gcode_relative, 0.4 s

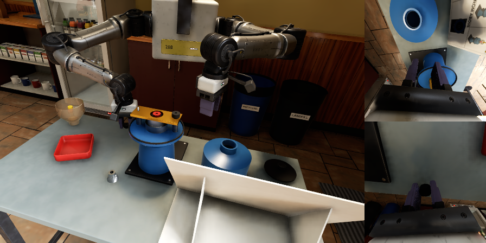R 438 -204 57, -1 0 -100, 10 -100 0, 24. L 595 105 247, 0 0 -100, 86 -51 0, 32. Camera 1156 25 552, -84 0 -54, -4 100 6

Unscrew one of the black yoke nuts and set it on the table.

T1 G91 G1 X-1.9 Y-0.9 Z-34.4 A0.2 B-0.3 C-0.6 S13.6
T2 G91 G1 X5.2 Y-46.3 Z21.5 A0.0 B0.1 C-43.7 S31.9
